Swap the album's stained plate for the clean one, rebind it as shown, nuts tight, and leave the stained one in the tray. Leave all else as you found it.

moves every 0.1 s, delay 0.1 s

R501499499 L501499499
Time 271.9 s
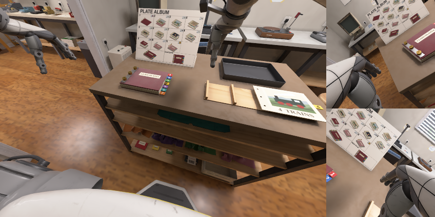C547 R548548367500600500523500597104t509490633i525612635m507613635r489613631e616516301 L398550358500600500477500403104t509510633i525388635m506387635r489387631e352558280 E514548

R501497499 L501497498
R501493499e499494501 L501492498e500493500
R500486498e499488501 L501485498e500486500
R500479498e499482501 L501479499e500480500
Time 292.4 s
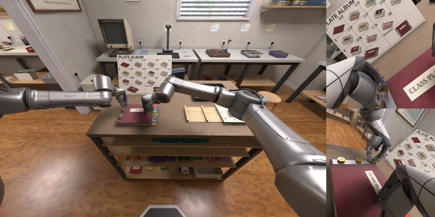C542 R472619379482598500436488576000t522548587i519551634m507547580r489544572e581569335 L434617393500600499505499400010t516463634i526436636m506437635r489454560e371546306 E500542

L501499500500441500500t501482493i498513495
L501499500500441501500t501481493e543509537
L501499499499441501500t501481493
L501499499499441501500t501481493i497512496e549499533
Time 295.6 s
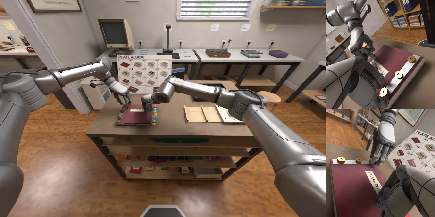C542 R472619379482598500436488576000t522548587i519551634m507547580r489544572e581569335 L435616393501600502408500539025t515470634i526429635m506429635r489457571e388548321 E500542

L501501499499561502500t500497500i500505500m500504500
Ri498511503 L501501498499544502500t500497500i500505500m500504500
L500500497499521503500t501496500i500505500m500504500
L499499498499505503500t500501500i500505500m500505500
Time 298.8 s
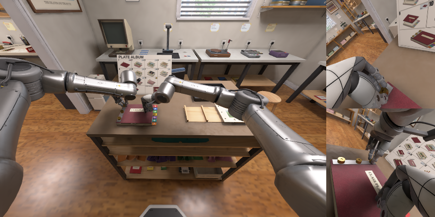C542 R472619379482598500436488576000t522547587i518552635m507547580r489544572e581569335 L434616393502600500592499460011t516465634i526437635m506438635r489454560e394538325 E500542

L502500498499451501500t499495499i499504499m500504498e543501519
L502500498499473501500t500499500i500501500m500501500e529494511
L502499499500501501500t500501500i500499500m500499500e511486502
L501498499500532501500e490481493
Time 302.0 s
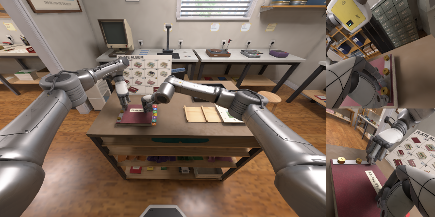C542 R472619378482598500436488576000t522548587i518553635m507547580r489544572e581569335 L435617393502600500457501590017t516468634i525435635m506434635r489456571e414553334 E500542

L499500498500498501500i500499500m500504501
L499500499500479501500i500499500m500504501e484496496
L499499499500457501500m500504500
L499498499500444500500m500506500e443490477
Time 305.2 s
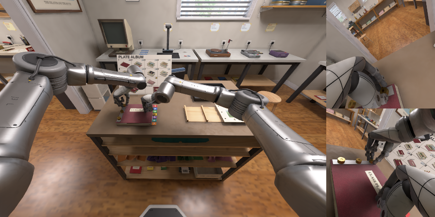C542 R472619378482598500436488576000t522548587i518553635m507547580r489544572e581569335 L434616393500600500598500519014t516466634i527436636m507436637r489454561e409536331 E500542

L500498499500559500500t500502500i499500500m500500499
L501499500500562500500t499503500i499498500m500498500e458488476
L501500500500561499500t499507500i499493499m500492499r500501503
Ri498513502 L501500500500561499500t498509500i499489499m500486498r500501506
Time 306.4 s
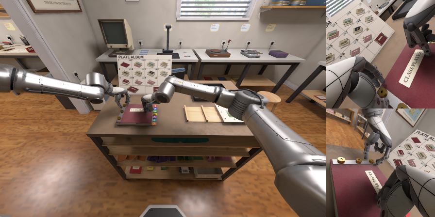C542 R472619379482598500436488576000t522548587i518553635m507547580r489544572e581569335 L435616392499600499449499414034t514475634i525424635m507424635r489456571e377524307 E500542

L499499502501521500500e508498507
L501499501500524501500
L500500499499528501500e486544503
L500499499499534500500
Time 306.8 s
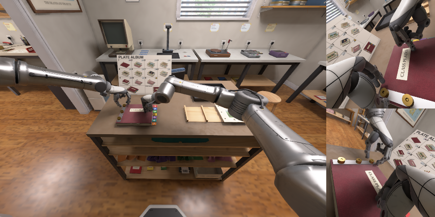C542 R472619379482598500436488576000t522548587i518553635m507547580r489544572e581569335 L434616393499600500424500435034t514475634i525424635m507424635r489456571e379523309 E500542

L500499499499541500500
L501500499499548500500t500498500i500502500m500503500
L501501499499555500500t501496500i500504500m500505500e535533533
L501502499499560500500m500505500
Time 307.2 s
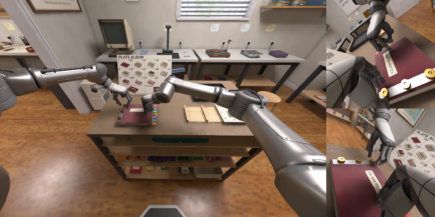C542 R472619379482598500436488576000t522548587i518553635m507547580r489544572e581569335 L434615393499600501401499490032t515474634i525425635m507426635r489456571e379540313 E500542

L502502500499562500500t501496500i500504500m500505500
L501504499498561501500t501497500i500504500m500505500e573520541
L500503499498561502500t501497500i500504500m500505500e577513535
L500501498499551503500t501497500i500504500m500505500
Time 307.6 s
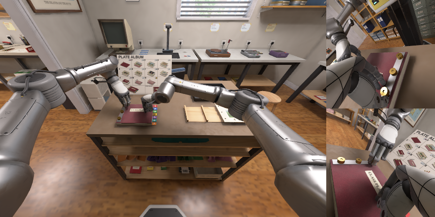C542 R472619379482598500436488576000t522548587i518552635m507547580r489544572e581569335 L435616393502600501428501570022t515469634i525430635m507432635r489456571e400549328 E500542

L501500498499528503500t501497500i500504500m500505500
L499499498499509503500t501497500i500504500m500505500
Lt500501500i500504500m500505500
L499500498i500505500m500505500
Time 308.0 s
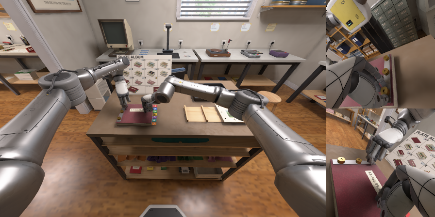C542 R472619378482598500436488576000t522548587i518553635m507547580r489544572e581569335 L435616393501600500458500591015t516467634i525435635m507438636r489456571e414552334 E500542

L499500499500489501500t500498500i500501500m500501500
L499500499500467501500t501493499i500502499m500502498r500500499e472497491
L498499499500449500500t501489497i499503498m499504497r500500497
Re498504500 L498499499500442500500t501488497i499505498m499505497e439489472
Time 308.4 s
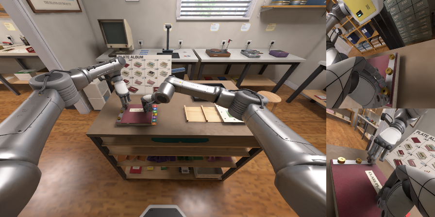C542 R472619378481598500436488576000t522548587i518553635m507547580r489544572e581569335 L435617393499600500433499574013t516467634i526436635m507440635r489456571e409551332 E500542

L498498498500442499500t501488497r500500497
L499498497500444499500t501488497r500500497e447482464
L500498497501448498500t501488497r500500497
L501498496501455498500t500489497r500500497
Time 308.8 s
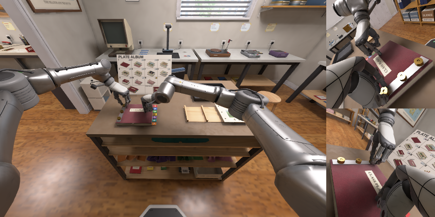C542 R472619378482598500436488576000t522548587i518552635m507547580r489544572e581569334 L434616393498600500400498503011t516466634i525436635m506441634r489456566e386545319 E500542

L501499496501462498500t500489497m500503499r500499497e480478480
L502499497500466499500t500489497i499505498r500499497
L502499497500469500500t500488497r500499497
L502499497500471500500t500489497
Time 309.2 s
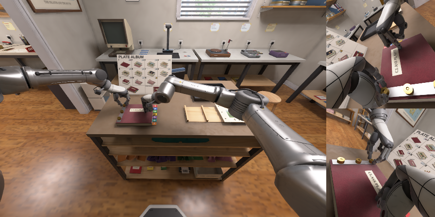C542 R472619378482598500436488576000t522548587i518552635m507547580r489544572e581569335 L434616393499600499413499451011t516466634i525436635m506441635r489455563e377535310 E500542

L503499497501473499500t500489497r500499498
L503499497501474499500t500489497e507475498
L504499496500474499500t500489497r500498499e497497496
L504500496500470500500t499489497e486522494
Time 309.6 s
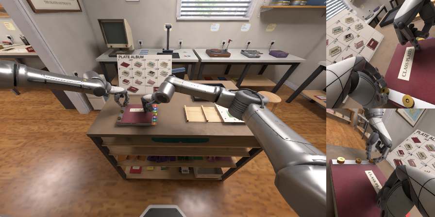C542 R472619379482598500436488576000t522548587i518552635m507547580r489544572e581569335 L434616393499600499437499422011t516466634i525436635m506441635r489454560e378524308 E500542

L504500497500462500500t499489497
L504499497501454500500t499490497i499507498
L505499498501447500500t499490497m501505498
L505500499502444500500t499491497e522513524
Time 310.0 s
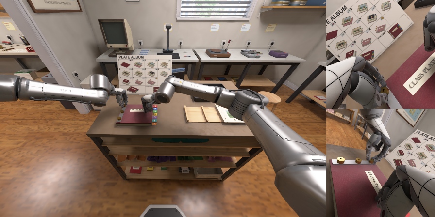C542 R473619379482598500436488576000t522548587i518552635m507547580r489544572e582569335 L434616393499600498480498402011t516465634i525435635m506440635r489453560e374532306 E500542

L505500499501442500500t498490497e533506531
L506500500501442500500t499490497m500504498e540505534
L506500500500441501500t498489497e545507535
L505500501500441501500t501489497i499506499m499506498e550504534
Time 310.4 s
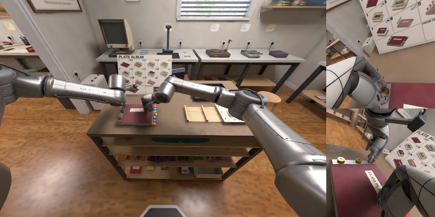C542 R472619379482598500436488576000t522548587i518553635m507547580r489544572e581569335 L434616393501600500566500425011t516465634i526436635m507440635r489453560e384535317 E500542

L505500501500441501500e552503531
L504499501500441501500e548509526
Ri498514503 L503500501499443501500t501490497i499506498m500505498e548508523
L503501501499459501500t500496499i499503499m500502499e539500516
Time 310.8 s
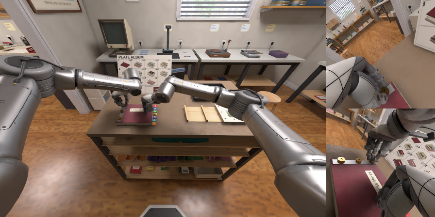C542 R472619379482598500436488576000t522548587i518553635m507547580r489544572e581569335 L434616392501600500600499499010t516465634i526435636m506441635r489453560e401537328 E500542

L503500501500483501500t500501500i500501500m500499500
L501499501500515501500i499500500
Ri498513502 L500499502500542500500t500502500i500500499m500500499
L500499501500557500500t500502500m500499499e464487482
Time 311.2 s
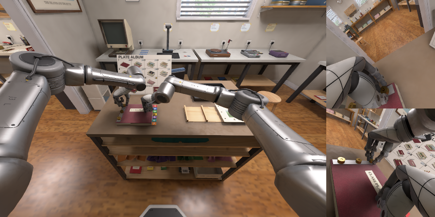C542 R472619379482598500436488576000t522548587i518553635m507547580r489544572e581569335 L434616392500600500600500508013t516465634i526433636m506439636r489453560e408536331 E500542

L500499500500561499500t500503500i500499499m500499499
L501499500500561499500t499506500i500495500m500494500r500501502e455493473
L501499500501561499500t499508500i499491500m501487499r500502505e455496470
L501499500501561499500t499507500m501485499r500501506
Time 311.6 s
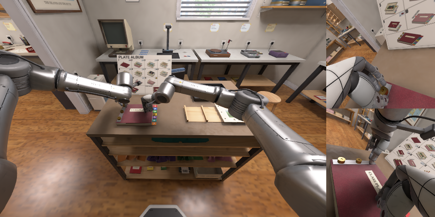C542 R472619379482598500436488576000t522548587i518553635m507547580r489544572e581569335 L434616393499600499570500429022t515470634i526430635m506433636r489454561e392532322 E500542

L500500499500561499500m501489499r500501506e461499468
L499500499500560498500t500501500i500499500m500498500r500501505
L498499499500558498500r500502504e481490479
L498499500500548498500t500499500m500503501r500501503
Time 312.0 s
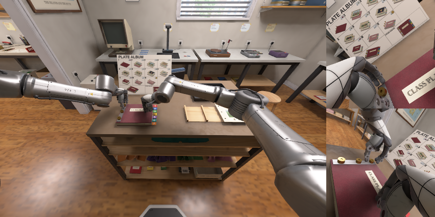C542 R472619379482598500436488576000t522548587i518553635m507547580r489544572e581569335 L435616392498600499490499400036t514475634i525424635m507422635r489455569e377530310 E500542

L500498501500534498500r500501502
L500499501500525498500e517475507
L499499502500521499500e520476509
L499498502500521500500e511493507
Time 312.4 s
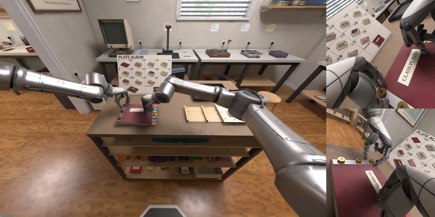C542 R472619379482598500436488576000t522548587i518553635m507547580r489544572e581569335 L435616392499600500444500417034t514474634i525424635m507424636r489457571e378522308 E500542

L500499500500524500500
L501499499499529500500e486543503
L500500499499534500500
L500500499499541500500
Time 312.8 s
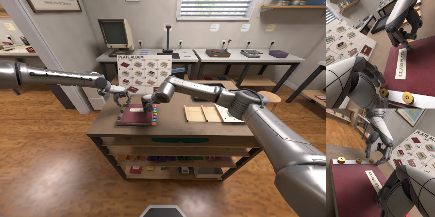C542 R472619379482598500436488576000t522548587i518553635m507547580r489544572e581569335 L435615393499600500418500443034t515474634i525424635m507424636r489457571e377527309 E500542

L501500499499548500500t500498500i500503500m500503500
L501500499499555500500t501496500i500505500m500506500e534534533
L501502499499559500500i500505500
L501502499499561501500t501497501i500505500m500506500
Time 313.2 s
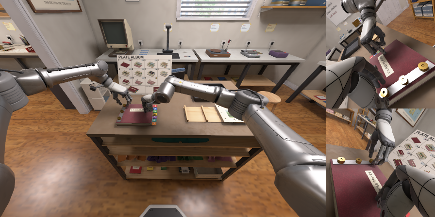C542 R472619379482598500436488576000t522548587i518553635m507547580r489544572e581569335 L435615393500600502400500510028t515472634i525428635m507428636r489457571e382543316 E500542

L500504499498561502500t500497501i500505500m500506500e573519541
L500503499498562502500t501496500i500505500m500506500e578514536
L501501498498553502500t501495500i500505500m500506500
L501500497498530502500t501494500i500505500m500506500
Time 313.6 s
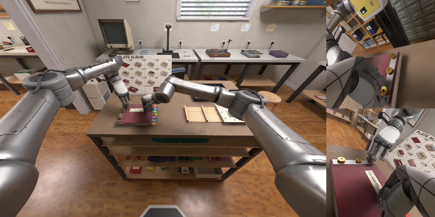C542 R472619378482598500436488576000t522548587i518553635m507547580r489544572e581569335 L435617393502600501443500582017t515468634i525434636m507435636r489457571e406550331 E500542

L499500497499510503500t500499500i500505500m500506500
Li500500499m500506500
Lt501497499i500502499m500503499
L499500499500491501500t501490498i499504499
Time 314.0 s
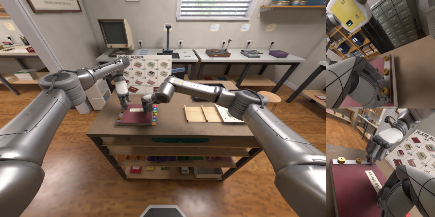C542 R472619379482598500436488576000t522548587i518553635m507547580r489544572e581569335 L435616393501600500457500590014t515468635i526436636m507441636r489457571e414552334 E500542

L499500499500470501500t502486497i499506499m500503498r500500497e475496493
L498499499500451500500t502484496i499507498m500505497
L498498498500442500500t502485496r500500497e440490473
L498498497500441499500t502485496r500500497
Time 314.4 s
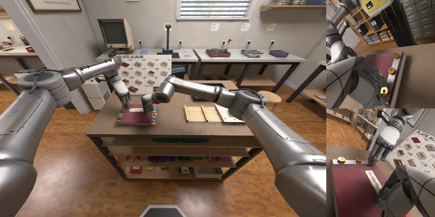C542 R472619378482598500436488576000t522548587i518553635m507547580r489544572e581569334 L435616393499600500421499561011t516466635i526437636m507442635r489457568e404550330 E500542

L498498497500444498500t502485496r500500497e446483464
L499498496500448498500t502485496m499503498r500500497
L501498496500454498500t502485496r500499497
L502499496501460499500e478478478
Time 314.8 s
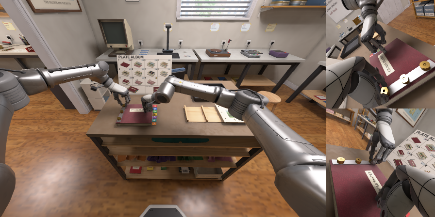C542 R472619378482598500436488576000t522548587i518553635m507547580r489544572e581569334 L434616393499600499401499488010t516466635i526437636m506442635r489457565e383543317 E500542

L502499497501466499500t502485496r500499497e488476485
L503499497500469499500t501486496i498507498
L503499497500471499500t501486496r500499498
L503499497501472500500t501486496m500503499
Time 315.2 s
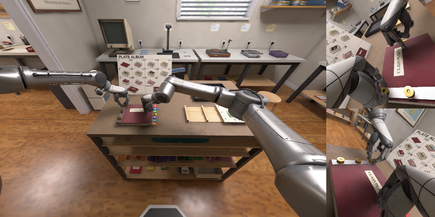C542 R472619378482598500436488576000t522548587i518553635m507547580r489544572e582569335 L434616393499600499418499443010t516466635i526437636m506442634r489455562e376533309 E500542

L503499497501474500500t501486495r500499499
L504499496500475499500t501486496i499508497r500499499e499494497
L505500496500471499500t501486496e486523494
L505500497500463500500t501486496
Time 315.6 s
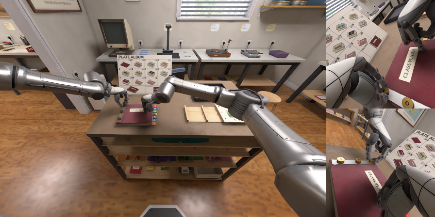C542 R472619378482598500436488576000t522548587i518553635m507547580r489544572e581569335 L433616393499600499444499417010t516465635i526436636m506442635r489454561e377524307 E500542

L505499497501454500500t501486496
L506499498501448500500t501487496
L506499499501444499500t501487496e519513522
L506499499501442500500t501487496e532507531
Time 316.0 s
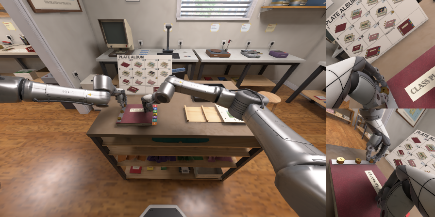C542 R473619379482598500436488576000t522548587i518553635m507547580r489544572e582569335 L434616393500600499508499400010t516465635i526436636m506442635r489454560e374534308 E500542

L506499500501442501500t501486496i498508498m500504498e539505534
L506499501500442501500e545505535
L506499501500441501500e549505534
L505499501500441501500e552504532
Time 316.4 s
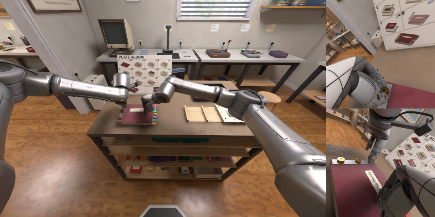C542 R472619379482598500436488576000t522548587i518553635m507547580r489544572e581569335 L434616393501600500579499439010t516465635i526436636m506442635r489454560e387536320 E500542

L505499502500441501500t501487496e551507528
L504500502499442501500t501488496i499508497e550507524
L503500501499457501500t500494499i499504499m500502499e539500516
Ri498513502 Lt500501500i499500500m500499500
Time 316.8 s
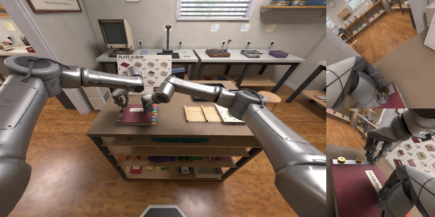C542 R472619379482598500436488576000t522548587i518554635m507547580r489544572e581569335 L434616392501600500599499516010t516464634i526435636m506442635r489454560e405538330 E500542

L501499501500511501500i499500500
L500498501500539501500t500502500
L500498501500556500500i500500499m500499500e466487483
L500499500500561499500t500502500m500499500
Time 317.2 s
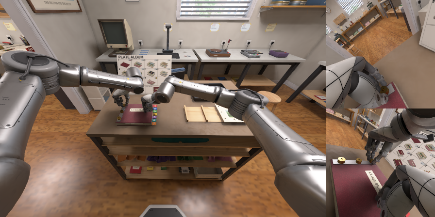C542 R472619379482598500436488576000t522548587i518554635m507547580r489544572e581569335 L434616393499600500599501489014t516466634i526433637m506439635r489454560e405535330 E500542

L501499500500561499500t499505500i500495499m500495499r500500501e457491474
L501499500501561499500t499507500i500492499m501488499r500502505
L502499500501561499500t499509500i500490499m501483499r500501506e456499468
L500500499500561499500t499505500i500495500m502485499r500501506
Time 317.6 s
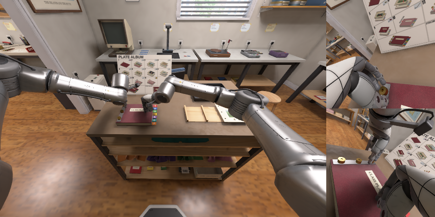C542 R472619379482598500436488576000t522548587i518554635m507547580r489544572e581569335 L435616393499600500555500416026t515471635i526427635m506430635r489455563e388531319 E500542

L499500499500560498500m501495500r500501506e470495472
L498499499500557498500t500499500m500502501
L499498500500549498500i500501500r500501503
L499499501500536498500
